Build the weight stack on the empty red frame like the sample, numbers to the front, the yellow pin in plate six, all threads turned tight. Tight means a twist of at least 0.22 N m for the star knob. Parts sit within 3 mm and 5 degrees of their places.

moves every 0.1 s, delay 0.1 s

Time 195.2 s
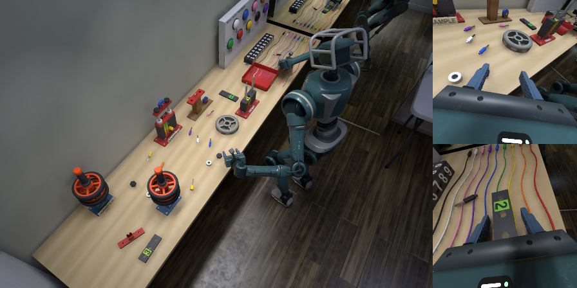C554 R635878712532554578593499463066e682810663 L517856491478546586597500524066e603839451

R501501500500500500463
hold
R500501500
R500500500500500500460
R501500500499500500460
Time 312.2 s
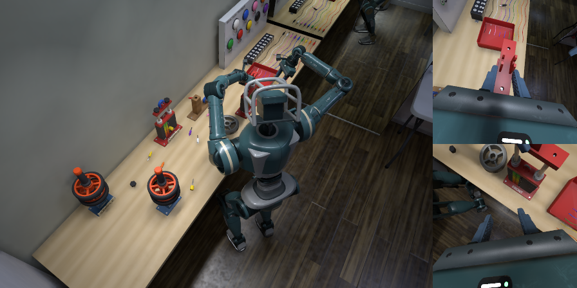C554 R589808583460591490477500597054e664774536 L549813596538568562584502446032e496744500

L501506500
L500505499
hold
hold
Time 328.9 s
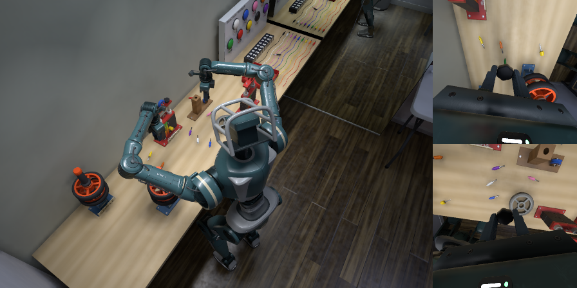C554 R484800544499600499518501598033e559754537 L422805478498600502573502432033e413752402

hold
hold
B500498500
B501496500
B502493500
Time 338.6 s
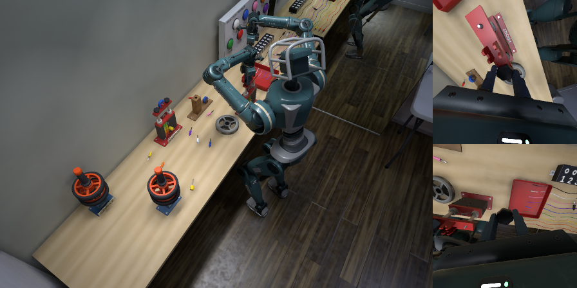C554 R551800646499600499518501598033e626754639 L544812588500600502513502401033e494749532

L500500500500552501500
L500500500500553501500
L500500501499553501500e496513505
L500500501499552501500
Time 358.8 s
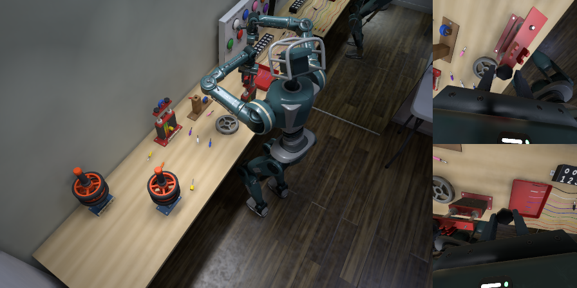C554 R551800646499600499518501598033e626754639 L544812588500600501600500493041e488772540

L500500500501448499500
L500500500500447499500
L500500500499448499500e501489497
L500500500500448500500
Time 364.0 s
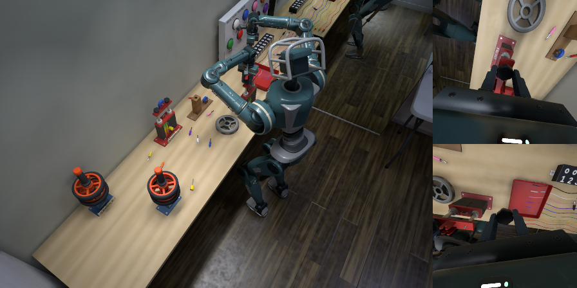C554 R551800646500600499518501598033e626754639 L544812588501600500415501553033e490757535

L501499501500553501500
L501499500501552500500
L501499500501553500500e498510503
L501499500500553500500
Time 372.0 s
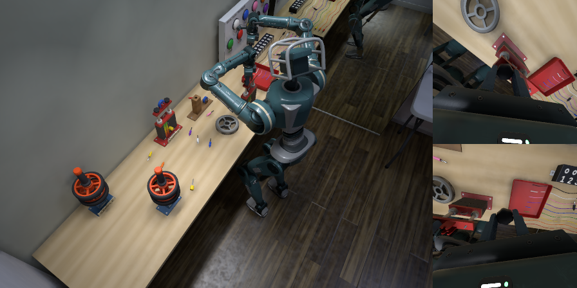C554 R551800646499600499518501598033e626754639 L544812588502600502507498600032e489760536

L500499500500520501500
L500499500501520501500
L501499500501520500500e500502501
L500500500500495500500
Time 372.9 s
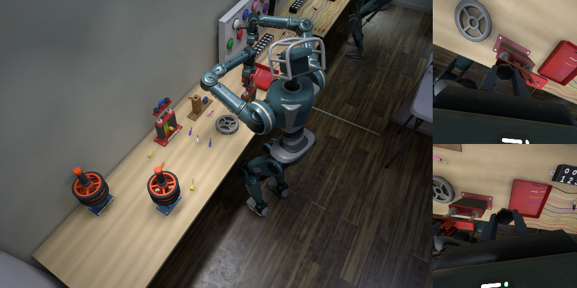C554 R551800646499600499518501598033e626754639 L544812588501600502533498594032e489762536

L500500500500509500500
L500500500500508500500
hold
L500500500500502500504
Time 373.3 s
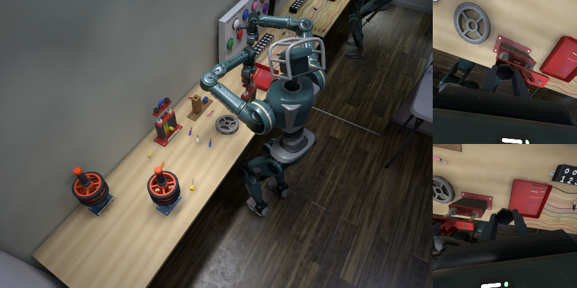C554 R551800646499600499518501598033e626754639 L544812588501600502540498592032e489763537

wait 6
L500501500
hold
hold
L500501500500504500490
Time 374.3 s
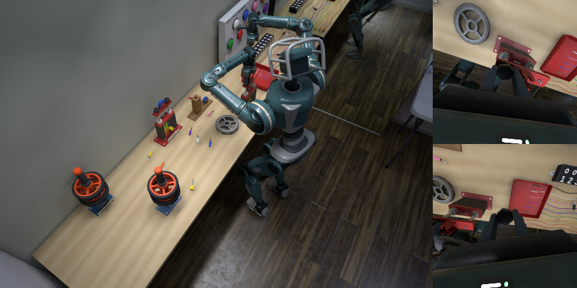C554 R551800646499600499518501598033e626754639 L544812588501600502541498591032e489763537

L500501500500508500500
hold
L500501500500503500500
hold
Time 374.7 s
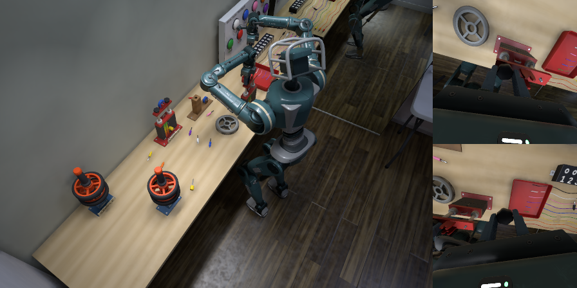C554 R551800646499600499518501598033e626754639 L544812588501600502546498589032e489763537

hold
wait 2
L500501500500502500510
L500500500500502500512
hold
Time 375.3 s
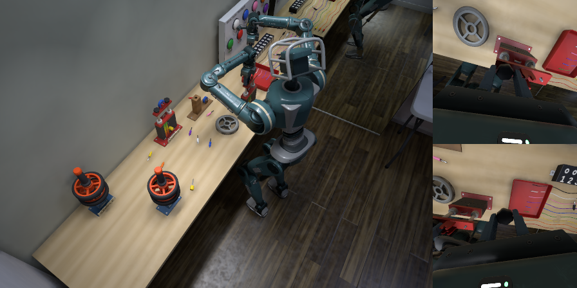C554 R551800646499600499518501598033e626754639 L544813588501600501547498588044e489764537

R500500499 L500498500500500500500
R502501493500497500500 L500491500
R504503486500494500500 L501483500
R506504478500490500500 L501477500
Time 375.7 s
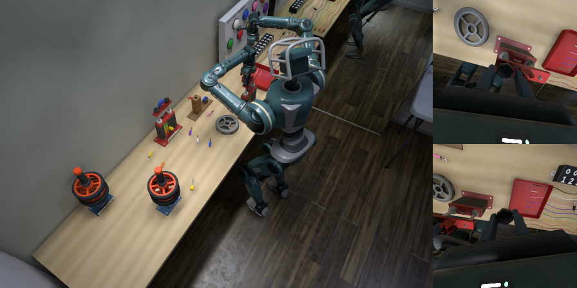C554 R552801643500600499514501599033e628754639 L544809588501600501547498588044e489762537

R507506472500486500500 L498473500501502501500
R509507465500481500500 L488471498502507504500
R510508461500478500500 L475472497504512507497e496486484
R510508461500478500500 L461480496507517509500e487493474
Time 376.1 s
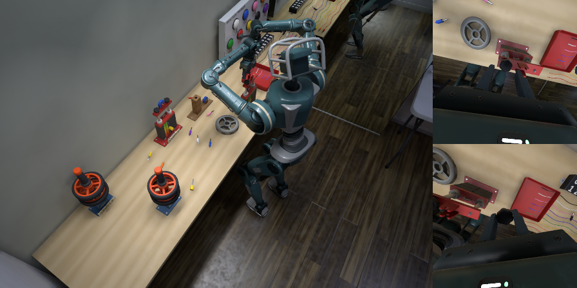C554 R556804631499600499491501600033e630754640 L541798588497600504554498584044e490758535

R509508462500479500500 L451488495509521511497e479503467
R508507466499482499500 L446496494510522511500e475511461
R507506472499486499500 L448502494510522510500e474517457
R505505479500491500500 L454505495509519508500e479519460
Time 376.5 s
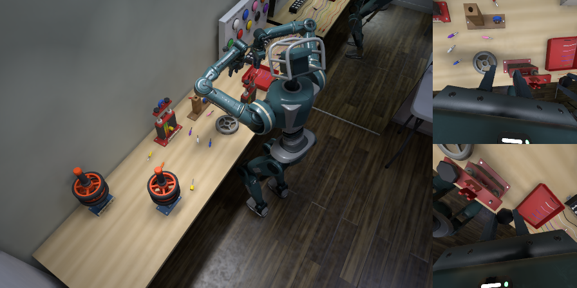C554 R560807615500600499462501592033e631754640 L519793585485597521577498563038e482758521

R504503487500495500500 L463505496508515506500
R502501494500497500500 L473504498505510503500
L483502500503506502497
L491501500
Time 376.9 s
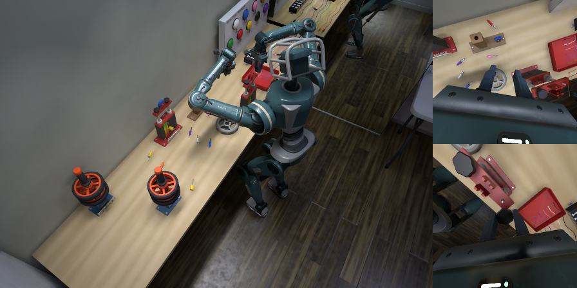C554 R561808610500600499455500589033e631754640 L504795583483593534589499546035e474767504

hold
L500500500500500500500
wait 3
R499501499
R497501498
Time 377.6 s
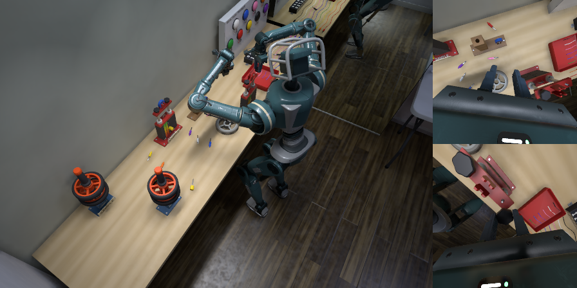C554 R561808610500600499455501589033e631754640 L503796583483592534589499545035e474767504

R496501498
R495501498
R495501498
R495501497
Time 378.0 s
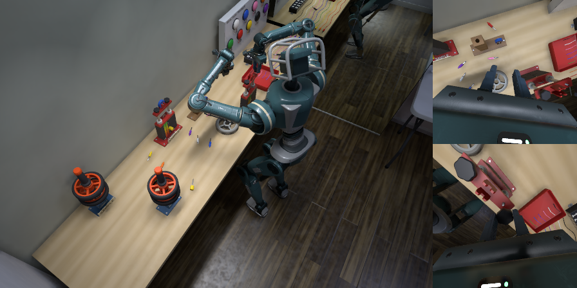C554 R559808609500600499455501589033e629754640 L503796583483592534589499545035e474767504

R495501497
R495501498
R495502498499500500500
R496502498
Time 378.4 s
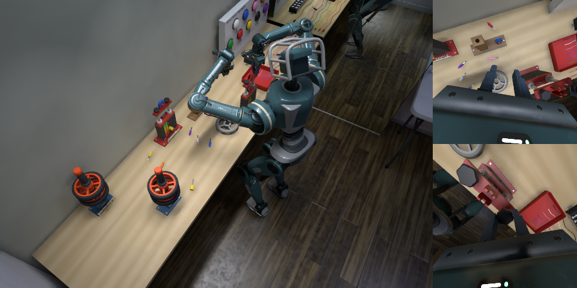C554 R557809608500600499455501589033e626754639 L503796583483592534589499545035e474767504

R497503498
R498504499e498497499
R499505499
R499505499
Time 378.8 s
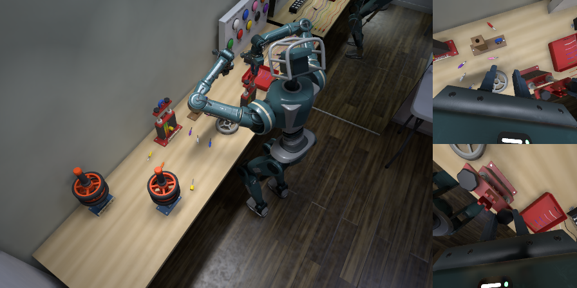C554 R556811607500600499455501589033e625754639 L503795583483592534589499545035e474767504

R500505500
R500506500
R499507500
R500500500
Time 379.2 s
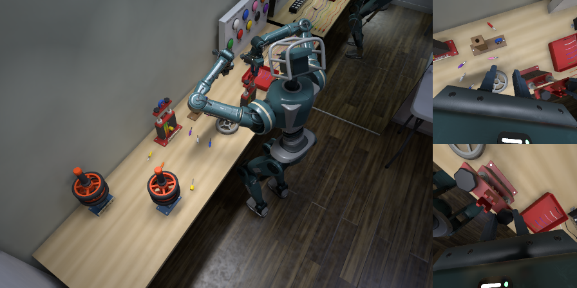C554 R556812607500600499455501589033e624754639 L503795583483592534589499545035e474767504

R499500500
hold
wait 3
R499500500500500500504
hold
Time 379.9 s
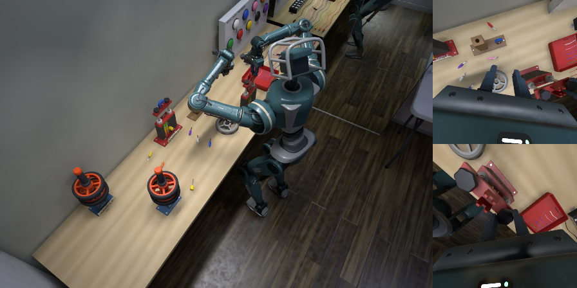C554 R556812607500600499455501589033e625754639 L503795583483592534589499545035e474767504

hold
R499500500500507500500
R499500500500518500500
R499500500500531500500
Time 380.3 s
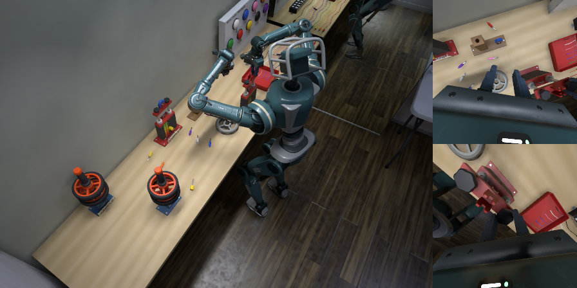C554 R556812607500600499462501593034e625754639 L503795583483592534589499545035e474767504

R499500500500543500500
R499500500500550500500e501487493
R499500500500553500500
R499500499500552499500
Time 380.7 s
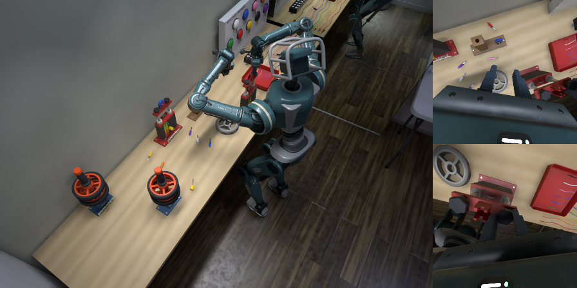C554 R556812607500600499527501596034e625749637 L503795583483592534589499545035e474767504

R499500499500552499500e500485491
R499500499500552500500
R499500499500552500500
R499500499500553499500
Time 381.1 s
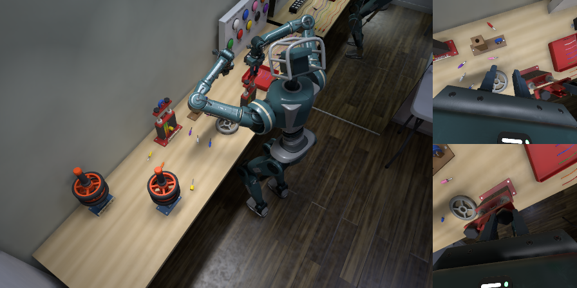C554 R556812608500600499587500548034e626743633 L503795583483592534589499545035e474767504

R499500499500552499500e499484487
R498500498500552500500
R498500498500553500500
R498500498499545500500
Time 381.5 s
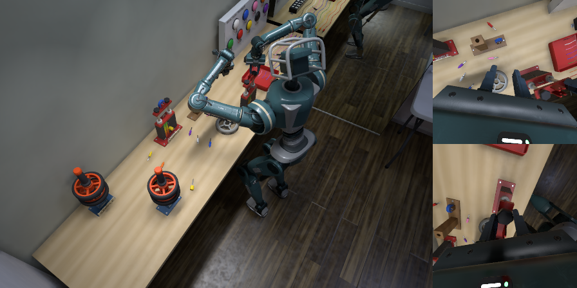C554 R556812608500600500596500471034e626737628 L503796583483592534589499545035e474767504

R498500498499534500500
R498500498499521500500
hold
hold
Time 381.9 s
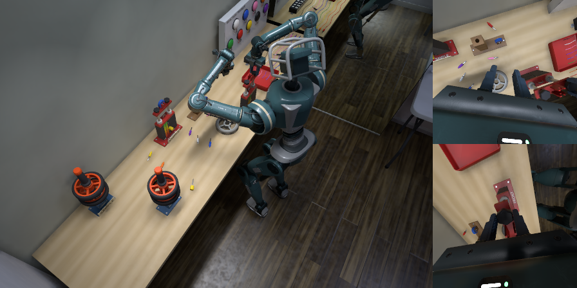C554 R556812608500600499575499434034e626734625 L503795583483592534589499545035e474767504

R499500500500500500500
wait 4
R500500500500500500500
hold
hold
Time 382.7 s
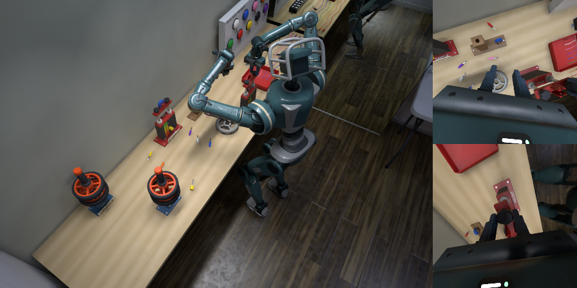C554 R556812608500600500574499432034e626734625 L503796583483592534589499545035e474767504

hold
R500500500500500500510
R500500500500500500508
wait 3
R499500500
R499500499499496500500
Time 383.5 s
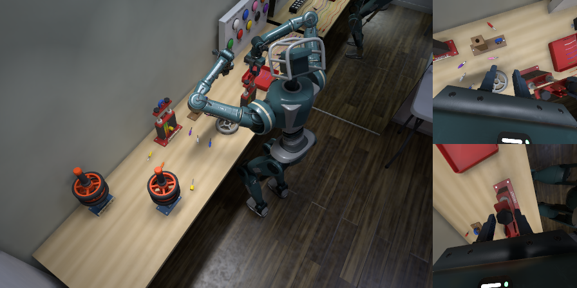C554 R556812608500600500574499432042e626734625 L503796583483592534589499545035e474767504

R499500499499487500500
R500500500500475500500
R500500500500462500500
R500500500500453500500
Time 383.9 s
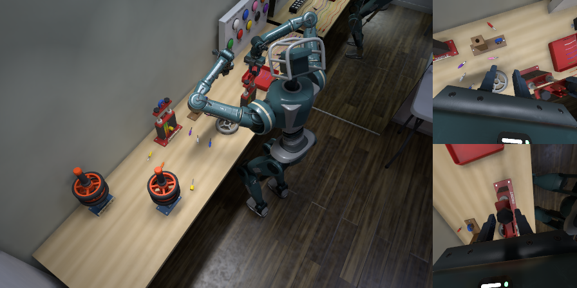C554 R556812607501600499590499456042e626737628 L503796583483592534589499545035e474767504

R500500501500451501500
R500501501500450500500e500513510
R501501500500450500500
R500500500500449500500
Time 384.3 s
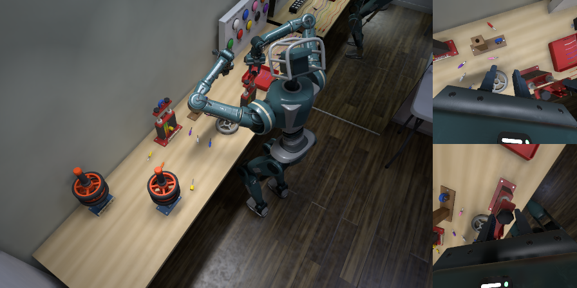C554 R556813608501600499598499520042e626742632 L503796583483592534589499545035e474767504

R500500500500449500500
R500500500500450500500e499510507
R500500500500450500500
R500500500499450500500
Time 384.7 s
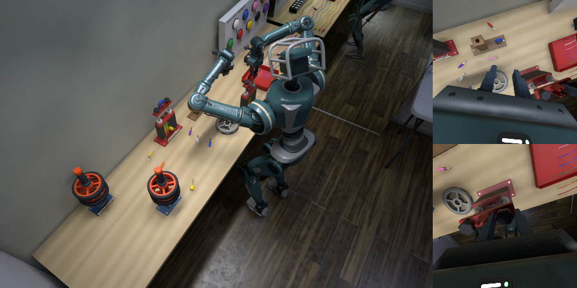C554 R556812607501600500548500588042e625749637 L503795583483592534589499545035e474767504

R500500501499450500500
R500500501500450500500e499510505
R500500500500450501500
R500500499500449500500
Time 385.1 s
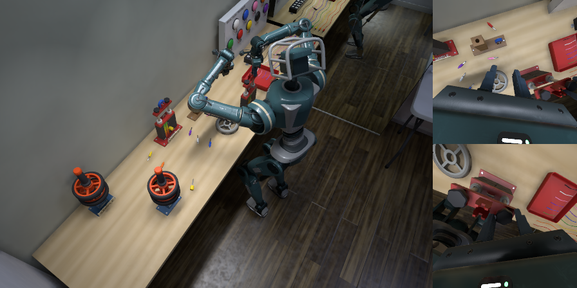C554 R556813608501600500474500597042e624755639 L503796583483592534589499545035e474767504

R500500500500449500500e498509504
R500500500500449500500
R500500500500450500500
R500500500500450500500e499508503
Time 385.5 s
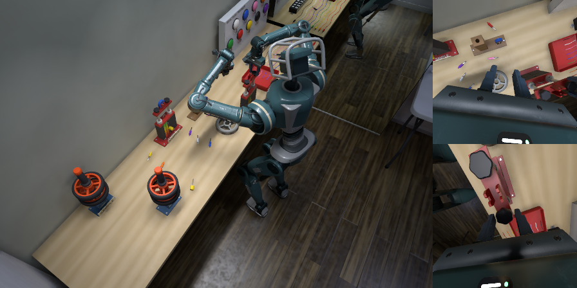C554 R556812607500600500414500551042e623759641 L503795583483592534589499545035e474767504

R500500500499449500500
R500500500500449500500
R500500501500449500500
R500501500500449500500e497508502
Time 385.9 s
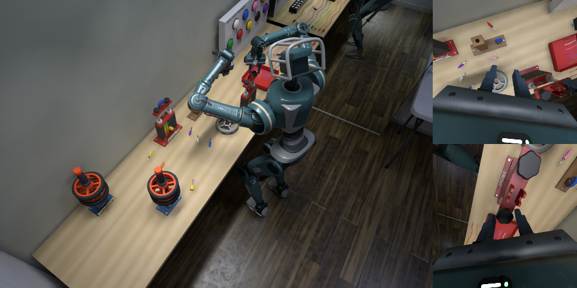C554 R556812607500600500401500486042e623762642 L503796583483592534589499545035e474767504

R500500500500450500500
R500500500500450500500
R500500500500449500500e498508502
R500500500500452500500
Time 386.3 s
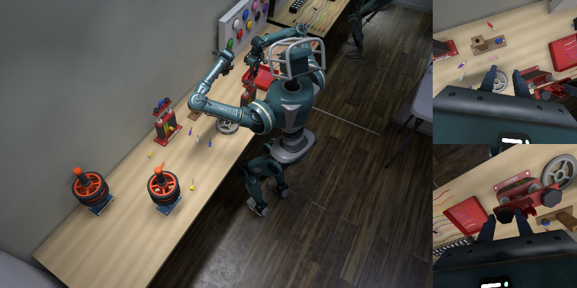C554 R556813607500600499447499415042e622767644 L503796583483592534589499545035e474767504

R500500500500462500500
R500500500500474500500
R500500500500488500500
hold
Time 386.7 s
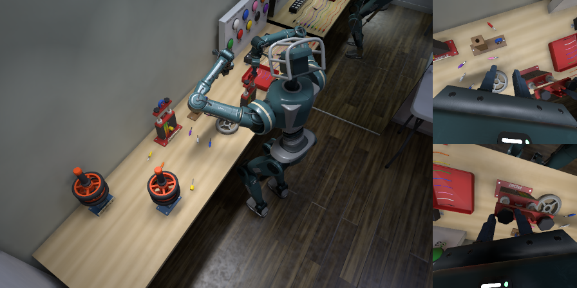C554 R556812607500600499494499400042e621770644 L503796583483592534589499545035e474767504

hold
R500500500500500500486
hold
hold
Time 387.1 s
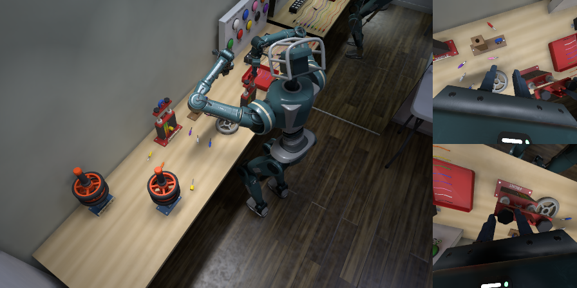C554 R556812607500600499495499400038e621770644 L503796583483592534589499545035e474767504

hold
R500500501500504500500
R500500501500513500494
R500500501500525500500
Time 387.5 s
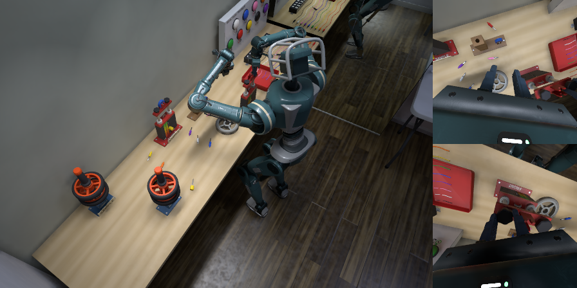C554 R556812607500600499493499400033e621770644 L503795583483592534589499545035e474767504

R500500501500539500500e502489497
R500500501500549500500
R500500501500553500500
R500500501500554500500
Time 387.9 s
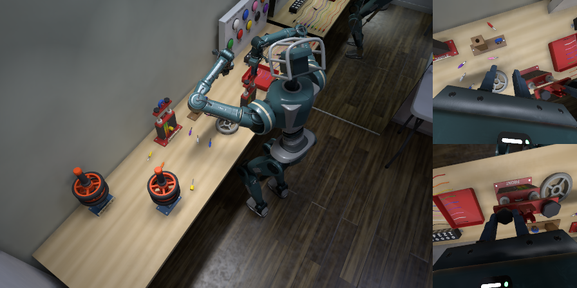C554 R556813607500600499443499418033e622767644 L503795583483592534589499545035e474767504

R500500501500553500500e501489496
R500500501500553499500
R500500501500553499500
R500500501501553500500
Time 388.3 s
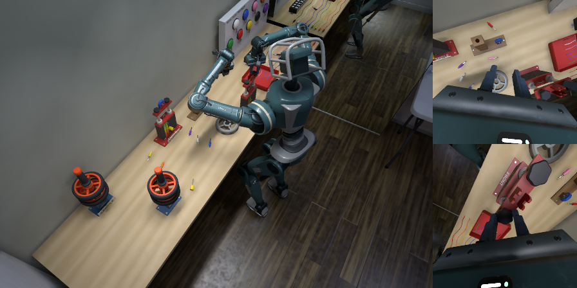C554 R556813607500600499400500494033e623762642 L503796583483592534589499545035e474767504

R500500501501553500500e502487495
R499500501500553500500
R499500501500553500500
R499500501500553500500e501487494
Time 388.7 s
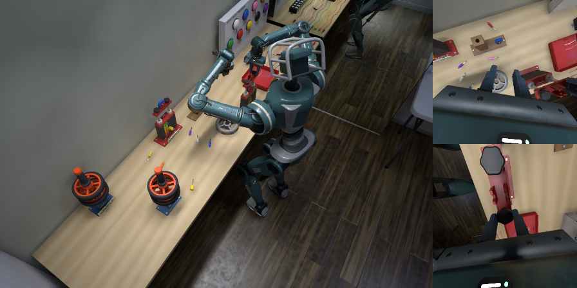C554 R556813607500600500426500567033e624757640 L503795583483592534589499545035e474767504

R499500501500553500500
R499500501501554500500
R499500501501553500500
R499500500500553500500e501486493
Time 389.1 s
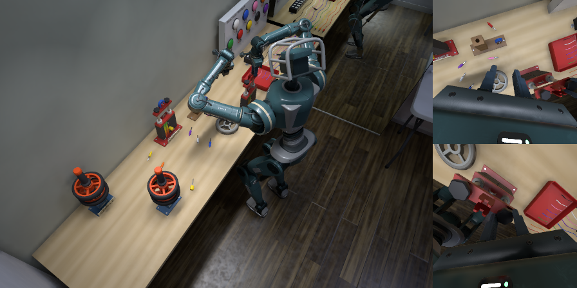C554 R556813607501600500497500600033e625752638 L503795583483592534589499545035e474767504

R499500500500553500500
R499500500501554500500
R499500500500553499500
R499500500500553500500e501485490
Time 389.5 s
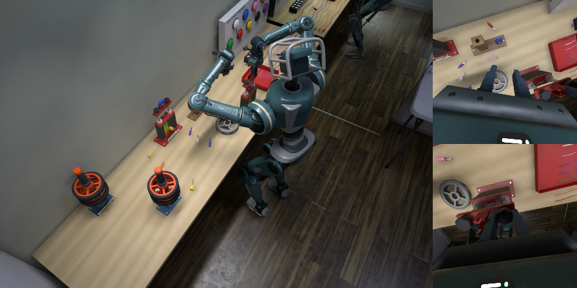C554 R556813607501600499562500578033e625748636 L503795583483592534589499545035e474767504

R499500500501552500500
R499500500501552499500
R499500500500552500500
R499500500500553500500e501484487
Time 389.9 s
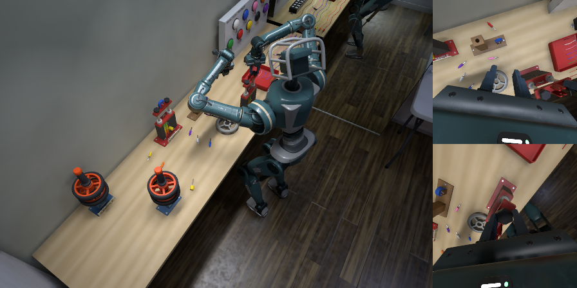C554 R556813607501600499600499500033e626740631 L503796583483592534589499545035e474767504

R499500500500553500500
R499500500500549500500
R499500500500539499500
R499500500500528500500
